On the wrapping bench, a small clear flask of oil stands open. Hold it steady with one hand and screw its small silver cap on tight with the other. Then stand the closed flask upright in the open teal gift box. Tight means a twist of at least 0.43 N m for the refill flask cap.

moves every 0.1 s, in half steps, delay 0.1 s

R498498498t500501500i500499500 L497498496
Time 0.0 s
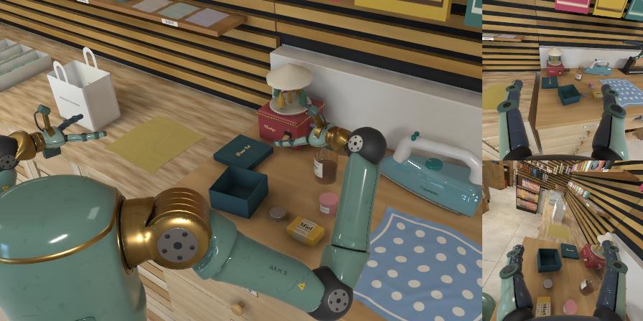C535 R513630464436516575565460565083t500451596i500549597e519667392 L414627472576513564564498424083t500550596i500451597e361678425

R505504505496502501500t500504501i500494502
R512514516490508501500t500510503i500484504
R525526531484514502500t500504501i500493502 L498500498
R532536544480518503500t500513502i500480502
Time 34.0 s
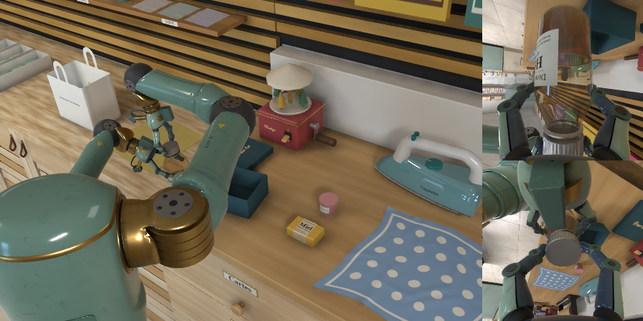C535 R444660497518598493527501596031t500479596i500522596e484622458 L447674495585547478525500597051t500532596i500470596e393660444

R500498498504520499500
R499498496504516499500
hold
hold
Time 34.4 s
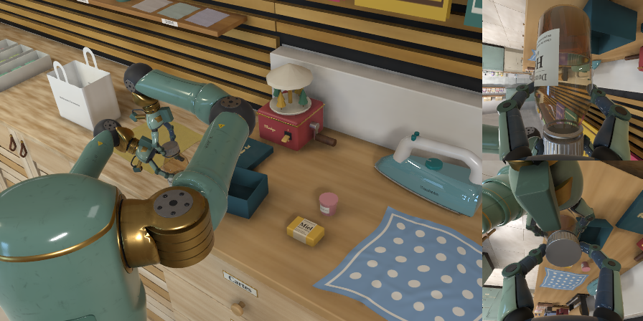C535 R444660497518598494537499593031t500479596i500522596e485622458 L447674495585547477526500597052t500532596i500470596e393659444

R501496496501498504500 L497498496499498494500
R503496495504494512500 L497498496499498490500
R507496495506492517500 L497498496496498486500
R509496495507490519500 L497498496496498484500
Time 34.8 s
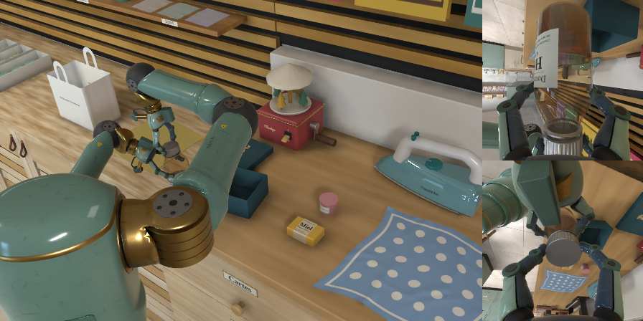C535 R445660497512599496533500594031t500479595i500522596e489623457 L447674495587543477526499597051t500532596i500470596e393660444

R507496495504490518500 L495498497496498486500
R505496495504492514500t500524490i500464481 L495498497497498490500
R501496496503496508500t500509498i500486497 L495498497499498494500
Rt500499500i500501500
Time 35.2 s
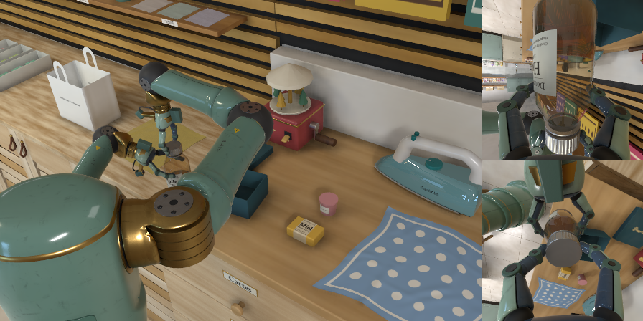C535 R447660496501600499527500596031t500479595i500522596e494624455 L447674496591535476525500597051t500532596i500470596e393660444

Rt500497500i500503500
Rt500495500i500504500
Rt500494500i500504500
hold
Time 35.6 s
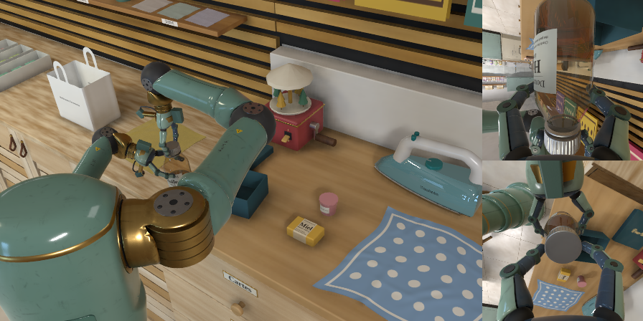C535 R447660496500600500527500596040t500475596i500526597e494624455 L447674496591535477525500597051t500532596i500470596e393660443

hold
Rt500499501
R501498496
R505498495500492500500
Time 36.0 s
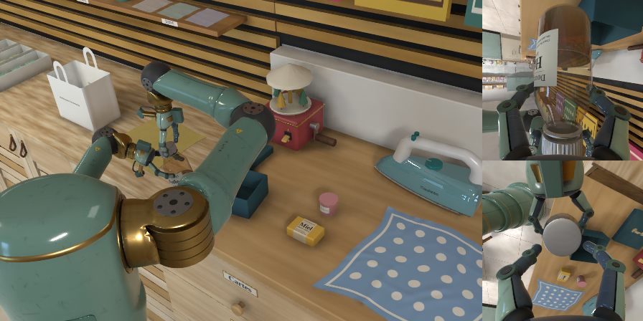C535 R447660496500600500527500596046t500471596i500528597e494624455 L447674496591534477525500597051t500532596i500470596e393660443

R505500495500454500500
R501500496500414500500
R499498496500394500500e496494503
R498498498500390500500
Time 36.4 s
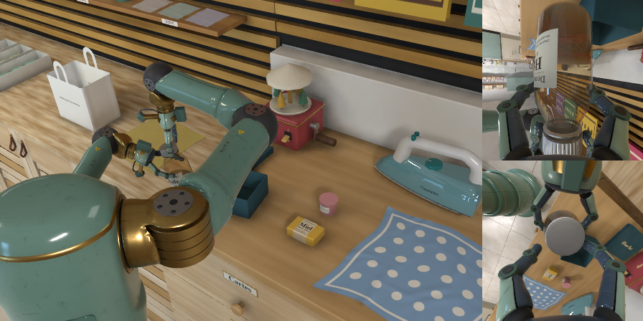C535 R448660496500600500485500599046t500471597i500528597e495624454 L447674496591534477525500597051t500532596i500470596e393660443

R498498498500388500500
R497498496500388500500
R497496494500388500500i500497500 Lt500466489i500546475
R497498494500394500500i500494500
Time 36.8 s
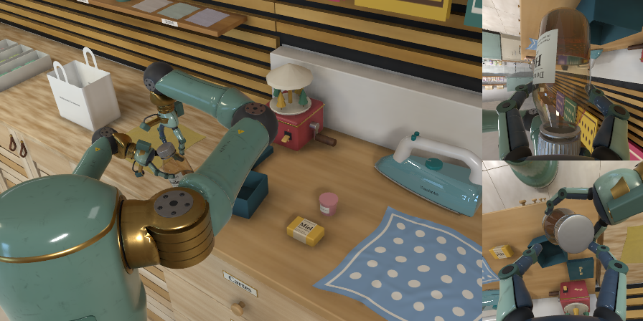C535 R448660496500600500418500557050t500471597i500532597e495624454 L447674496591534477524499597051t500530596i500468596e393661443

R497498496500432500500i500497500
Ri500496500
hold
hold
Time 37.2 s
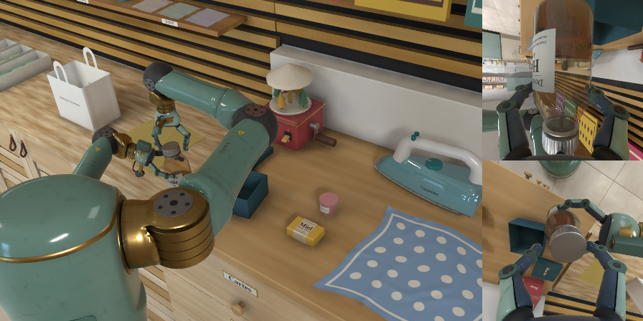C535 R448660496500600500402500520047t500471597i500529597e495625454 L447674496591534477525500597051t500530596i500468596e393661443

hold
R497500496e494496503
R495500497t500504500i500499500e494492503
Ri500500499e494496503
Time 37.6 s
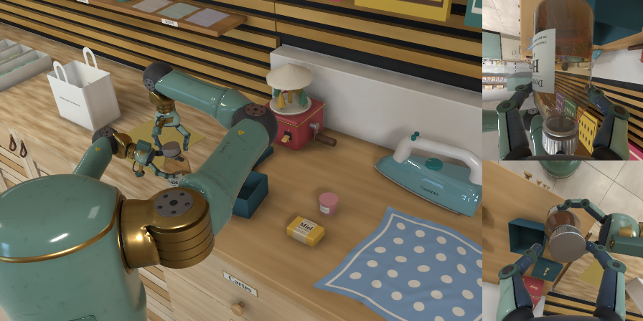C535 R448660496500600500402500520047t500471597i500529597e495624454 L447674496591535477525500597051t500530596i500468596e393660443

Rt500504500i500500499
R497498496t500505500i500500499
Rt500505499i500499500
Rt500505500
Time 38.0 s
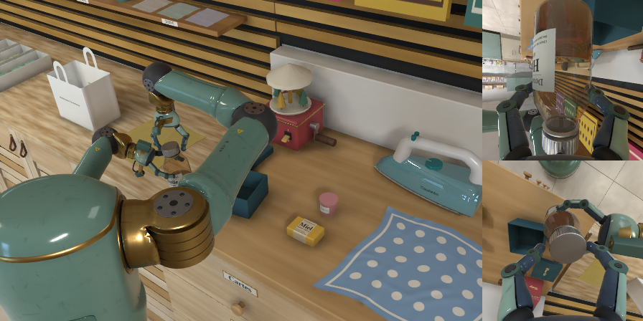C535 R447660496500600500402500520042t500477597i500530596e494624454 L447674496591534477525500597051t500530596i500468596e393661443

Rt500505500i500499501
Rt500505500
Rt500505500
Ri500499500
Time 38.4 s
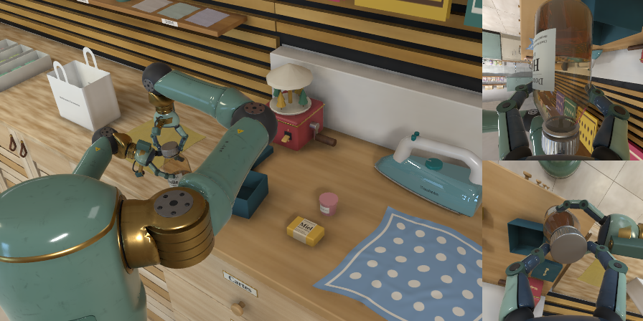C535 R447660496500600500402500520038t500482597i500531597e494624454 L447674496591534477525500597051t500530596i500468596e393661443

Rt500512496i500479497
Rt500522488i500461486
Rt500529480i500452473
Ri500454474
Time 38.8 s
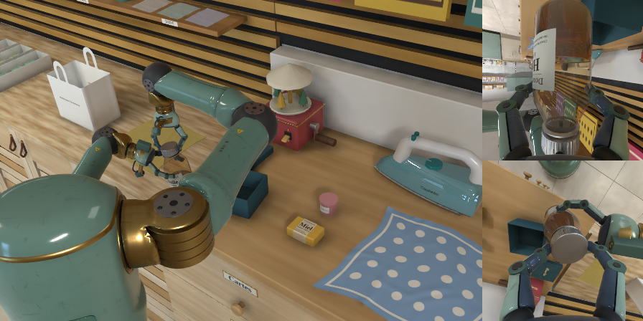C535 R447660496500600500402500520033t500485596i500529597e494624454 L447674496591534477525500597051t500530596i500468596e393661443

Rt500529481i500454473
hold
hold
R497496496500508500500
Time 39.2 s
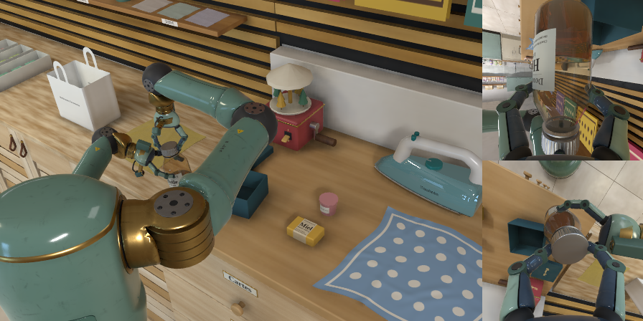C535 R447660496500600500402500520032t500486595i500529597e494624454 L447674496591534477525500597051t500530596i500468596e393661443

R497496494500518500500
R497496494500520500500
R497498496500518500500
R497498496502514500500
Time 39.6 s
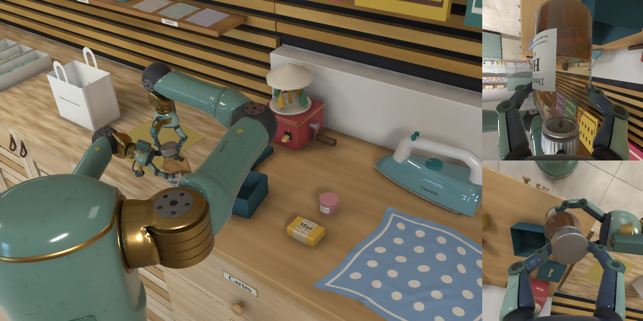C535 R447660496501600499405501530032t500486595i500529597e494624454 L447674496591534477525499597051t500530596i500468596e393660444

R497496496502510500500
hold
R497498496500504500500
hold
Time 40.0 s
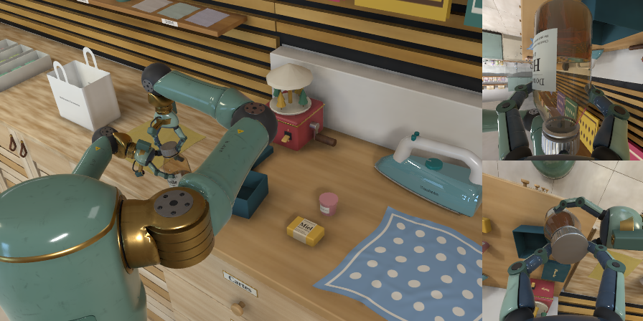C535 R447660495501600500406501535032t500485595i500529597e494624454 L447674496591534476526500597052t500530596i500468596e393660444

hold
R497496496500506502500
R497496496500508502500
R497498496500508500500
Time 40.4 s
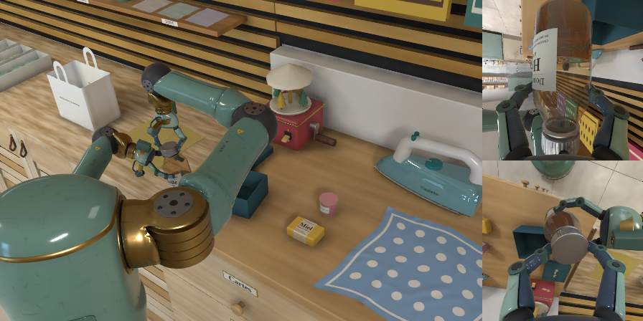C535 R447660495500600500407500537032t500485595i500529597e495624454 L447674495591534476526500597052t500530596i500468596e393660444

hold
hold
R500496498500490500500
R500496498500480500500
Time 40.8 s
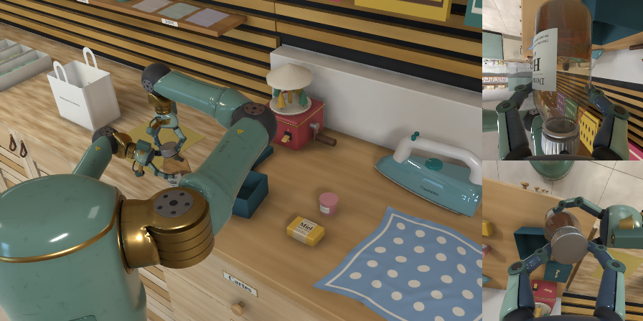C535 R447660495501600499407501537032t500485595i500529597e494624454 L447674495591534476526499597052t500530596i500468596e393660444

R498498498502476500500
R498498498502478500500 Lt500474494i500539485
R498496498500488502500 Lt500491500i500515499
Lt500501500i500499500
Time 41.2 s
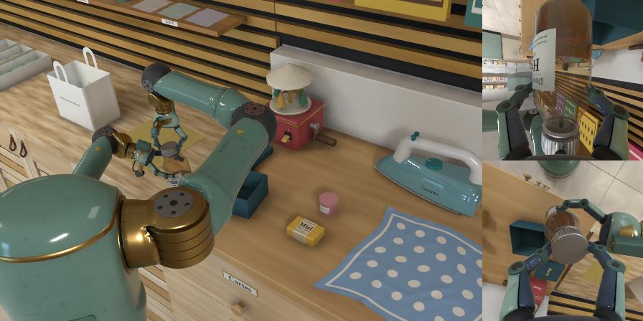C535 R447660496501600500402501521032t500486595i500529597e494624454 L447674496591534477525500597052t500531596i500468596e393660443

R497498496500500500500 Lt500503500i500497500
Lt500505500i500496500
Rt500528483 Lt500511500i500490500
Lt500509500i500493500
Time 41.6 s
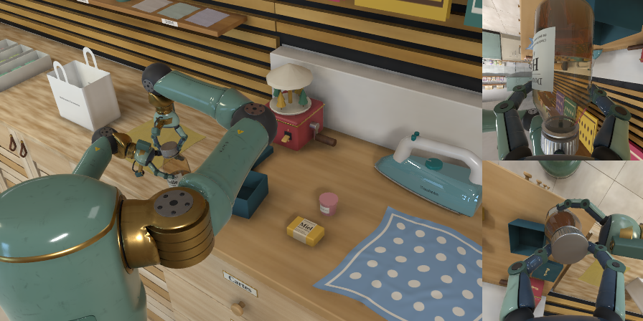C535 R447660496501600500402501521032t500486595i500529597e494624454 L447674496591534477525500597060t500535596i500464596e393661443

Lt500505500
hold
hold
hold
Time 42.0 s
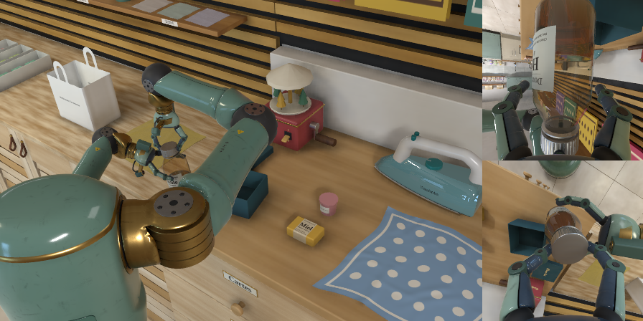C535 R447660496500600500402501521032t500485596i500529597e494624454 L447674496591534477525500597073t500542596i500458596e393661443

Li500501500
R502496498 L495496495t500501500i500499500
R516494500 L484492498
R535494503500500502500 L468488502t500502500i500498500
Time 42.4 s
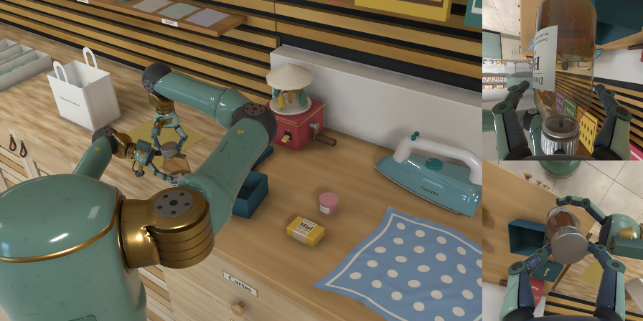C535 R448660496500600500402501521032t500485596i500529597e495624454 L447673496591534477525500597074t500543596i500458596e392661444

R553494507503500506500 L452480507
R568496513503500508500 L441474508t500502500i500498500
R577498517505500509500 L434472507
R577498519505500509500 L432472507t500502500i500498500
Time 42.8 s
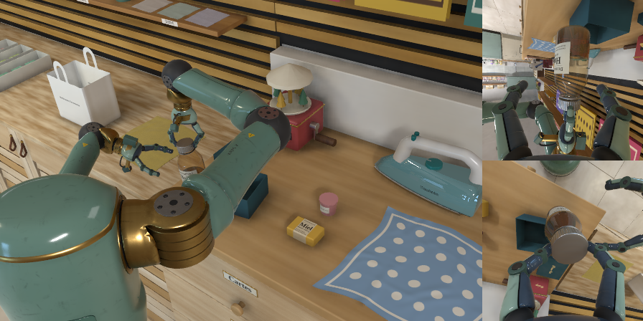C535 R460660499496600501402496521032t500485596i500528597e504625449 L436670498591534477525500597078t500545596i500456596e386659445

R572500520505500507500e524500483 L436474507
R562502522503500508500e514498488 L444478506t500502500i500498500
R549502519503500508500 L454480502
R541504517503500506500 L464484501t500502500i500498500
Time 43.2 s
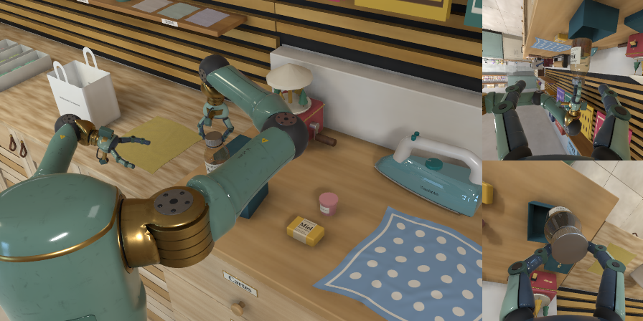C535 R475661504490599504403489521032t500485596i500528597e508626445 L424665500591534477525500597083t500547596i500454596e380656447

R530502512 L472486500
R523500509 L475488497t500502500i500498500
R517498506 L479490497
R513498504 L483492496
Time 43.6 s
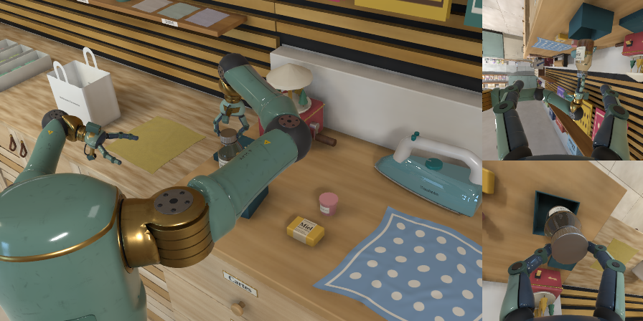C535 R482662507488599505403487521032t500485596i500528597e509626445 L418662501591534477525500597083t500549596i500451596e377654448

R506498501
hold
hold
hold
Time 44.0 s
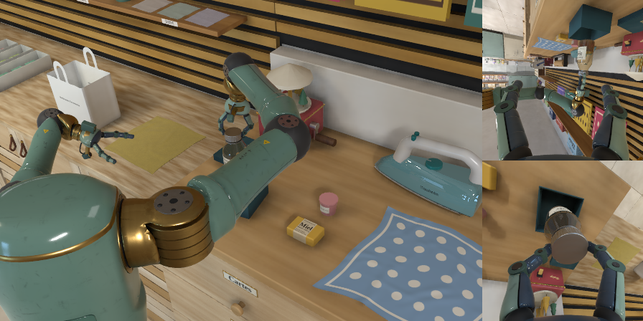C535 R483662508488599505403487521032t500485596i500528597e508626445 L417662502591534477525500597083t500550596i500451596e377654448

hold
R497494496
hold
hold
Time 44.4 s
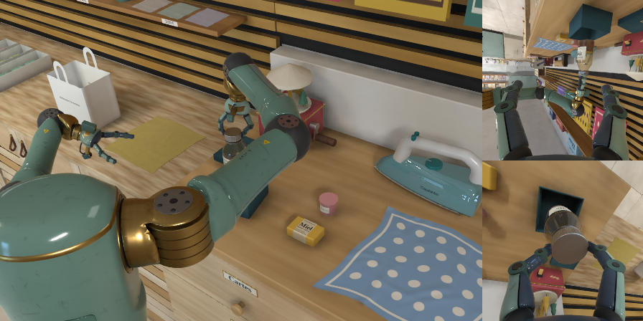C535 R483662508488599505403487521032t500485596i500528597e508626445 L417662502591534477525500597083t500550596i500451596e377654448

hold
R497512496
R497528496
R497542496 L499498494
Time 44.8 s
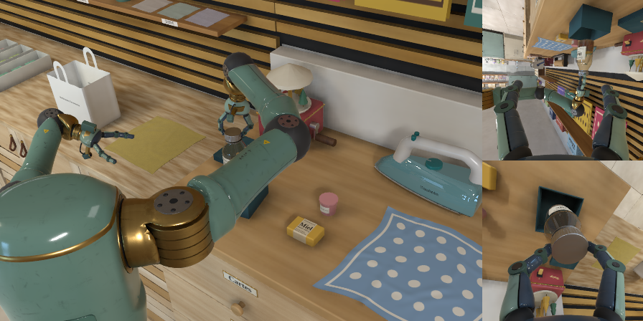C535 R483664508488599505403487521032t500485596i500528597e508628445 L417662501591534477525500597083t500550596i500451596e377654448

R500546498
R499544496
R497538496
R497528496
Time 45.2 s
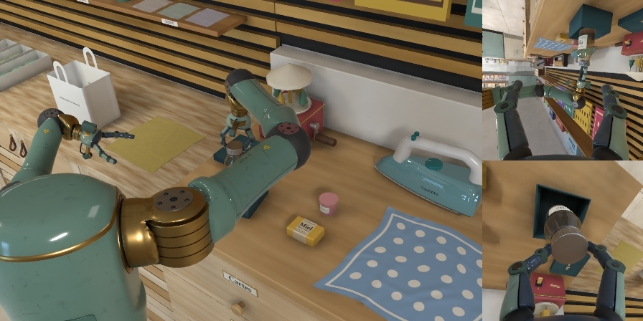C535 R483674508488599505403487521032t500485596i500528597e508632445 L417662501591534477525500597083t500550596i500451596e377654448

R498522498t500528484i500455473
R499516496
R497512496
R497506496
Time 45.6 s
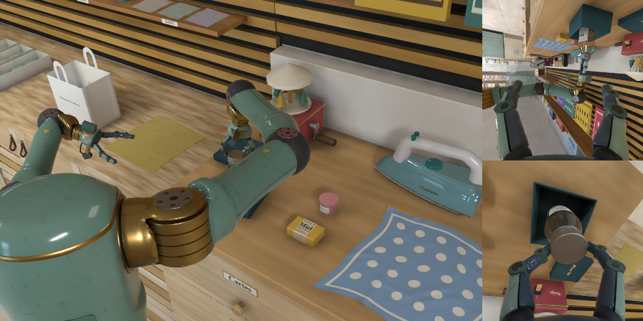C535 R483679508488599505403487521032t500484596i500528597e508634445 L417662501591534477525500597083t500550596i500451596e377654448

R497504496t500530482
hold
hold
hold
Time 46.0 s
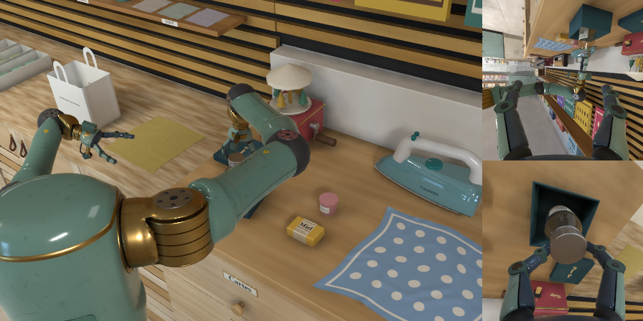C535 R483681508488599505403487521032t500484596i500527596e508634445 L417662501591534477525500597083t500550596i500451596e377654448

Rt500517493i500474492
Rt500499500i500500501
Rt500498500i500502500
Rt500496500i500504500
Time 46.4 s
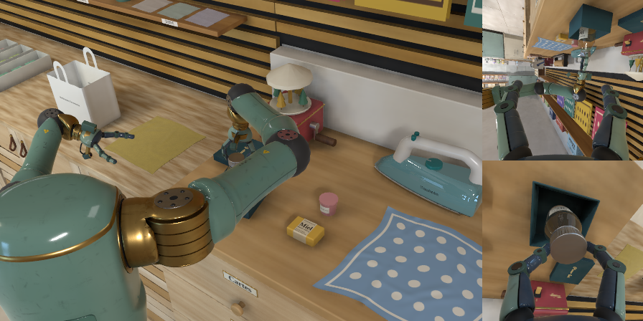C535 R483681508488599505403487521035t500483597i500529597e508634445 L417662501591534477525500597083t500550596i500451596e377654448

Rt500485500i500509500
Rt500479499i500516499
Rt500484500i500516499
Ri500505499
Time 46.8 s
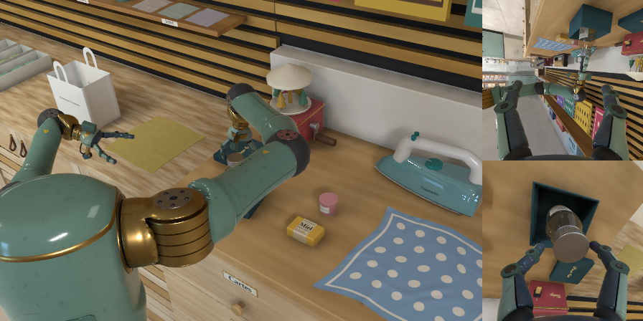C535 R483680508488599505403487521063t500466597i500541597e508634445 L417662501591534477525500597083t500550596i500451596e377654448

Ri500495500
Ri500492501
R498490498t500498500i500496501
R499474496i500499500
